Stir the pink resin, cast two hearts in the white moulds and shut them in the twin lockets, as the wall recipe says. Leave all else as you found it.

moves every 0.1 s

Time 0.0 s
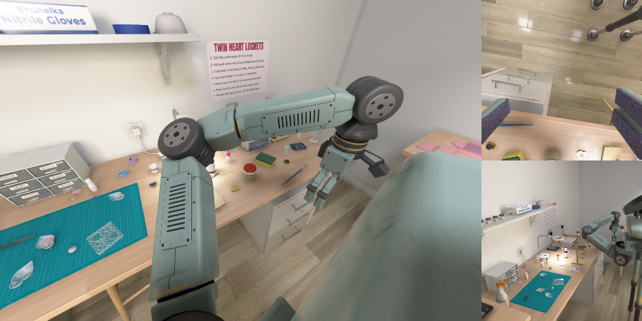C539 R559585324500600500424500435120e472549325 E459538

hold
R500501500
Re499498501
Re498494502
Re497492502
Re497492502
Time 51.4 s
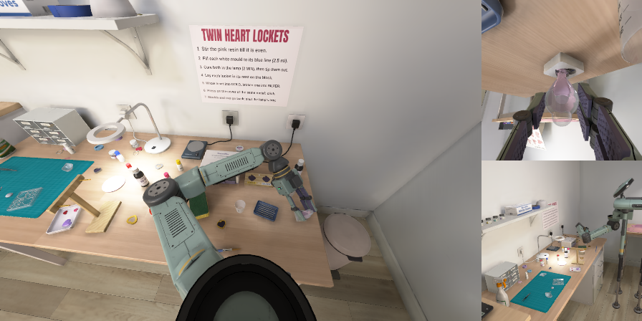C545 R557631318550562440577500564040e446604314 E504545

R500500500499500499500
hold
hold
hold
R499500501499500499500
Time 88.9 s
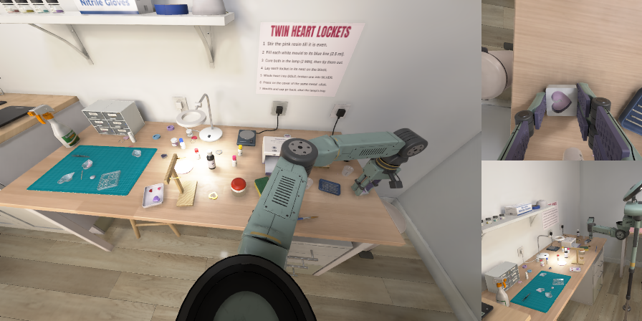C545 R628639346500600500400500496037e539579329 E504545

hold
hold
R500500500500500500496
hold
hold
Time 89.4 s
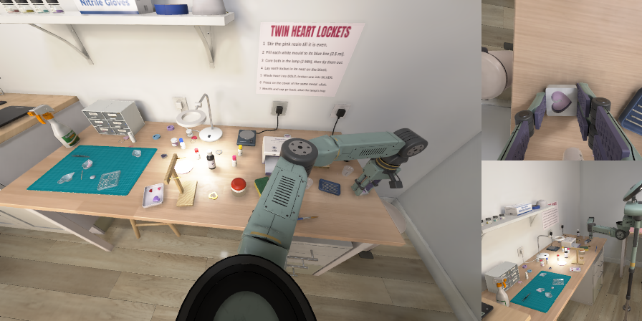C545 R628639346500600500400500496037e539579329 E504545

hold
hold
R499485501
R496472502
R483469507500501500500
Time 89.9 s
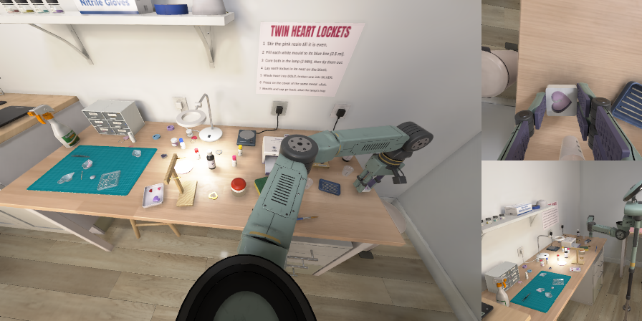C545 R627632347500600500400500496037e539576330 E504545

R469475513
R459486518499502500500
R455495519499503500500e457502512
R454500519499503500500e457505511
R453501520500503501500e458504508
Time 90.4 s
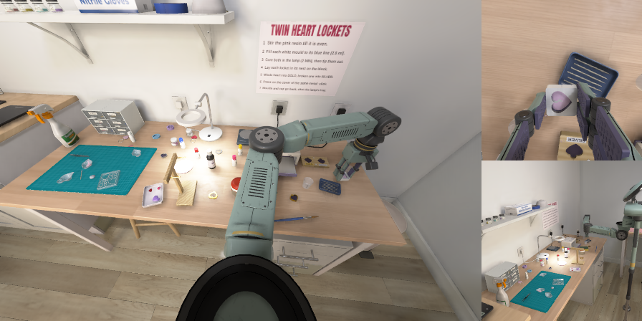C545 R605627356501600500400501500037e518575336 E504545

R454500520500503501500
R453502520
R454499520499502500500
R453500520500503500500
R453500520500503500500
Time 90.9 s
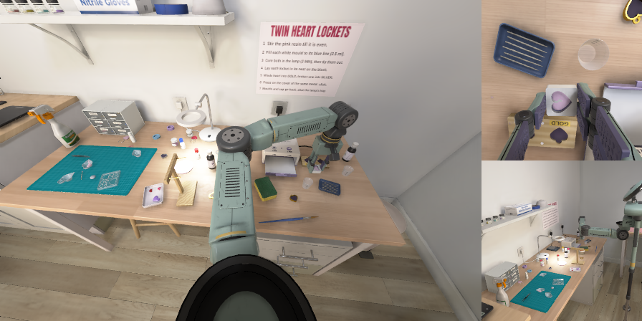C545 R580627368501600500400501505037e497575338 E504545

R454500519500503501500
R454500519500502501500
R456502519500502501500
R463512516500502500500
R475523511
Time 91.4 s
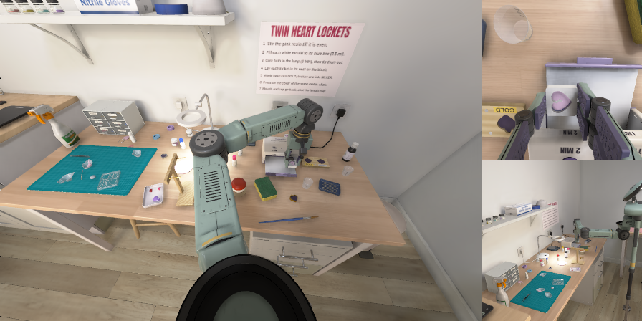C545 R558630377501600500400501509037e479576335 E504545

R488525505
R496518502
R500509500
R501503499
hold
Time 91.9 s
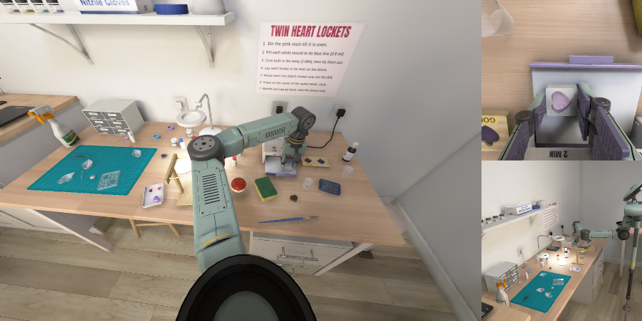C545 R556637378500600500400500509037e477579334 E504545

hold
hold
hold
R500500500500500500510
hold
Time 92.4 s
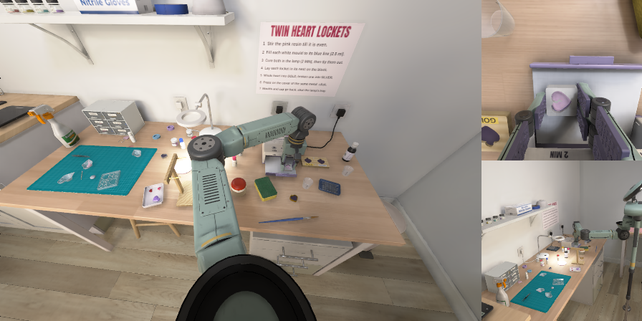C545 R556637378500600500400500509039e477579334 E504545

hold
hold
hold
hold
hold
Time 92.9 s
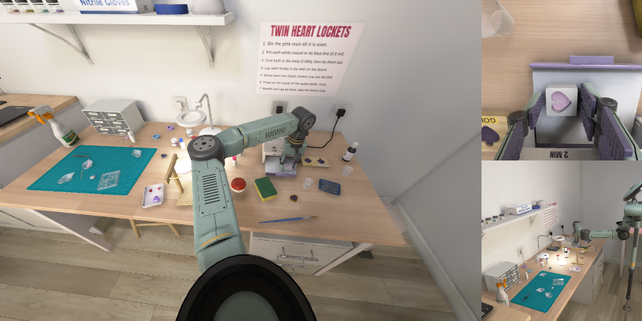C545 R556637378500600500400500509047e477579334 E504545

hold
R500488500500500500506
R500475500
R500461500500499500500
R500453501e504480500
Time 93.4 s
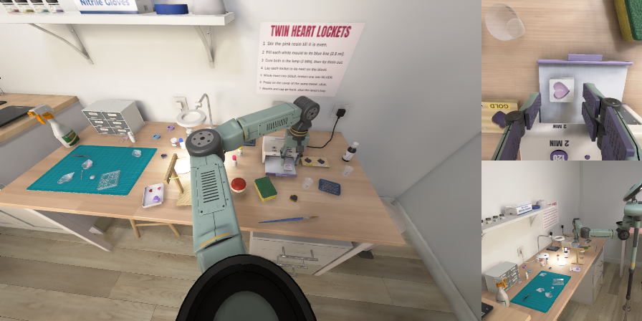C545 R556625378500600500400500509053e477574334 E504545

R501453505500498500500
R501461509499497500500
R501481516499496501500
R502498520500496500500
R501506515
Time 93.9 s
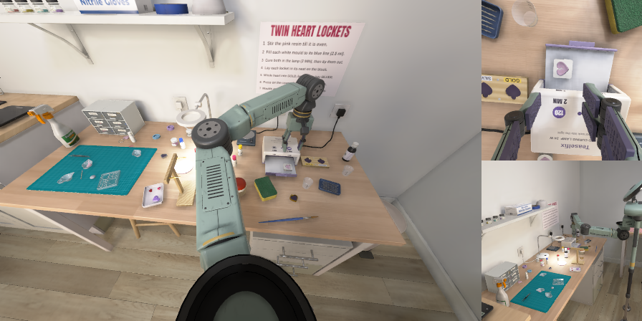C545 R557612384500600499400500503053e482567335 E504545

hold
hold
R500500500
hold
B505495500
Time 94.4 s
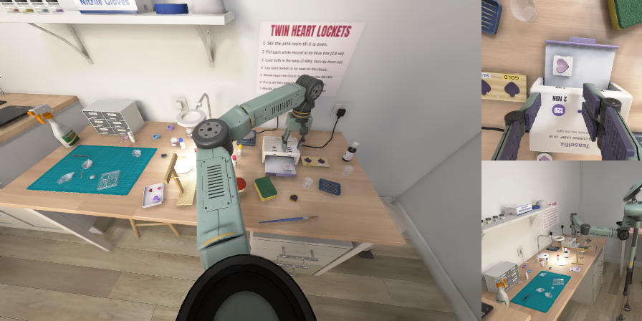C545 R557613385501600500400501503053e483567335 E504545

B513487500
B522478500
B530471499
B535466499
B538463499
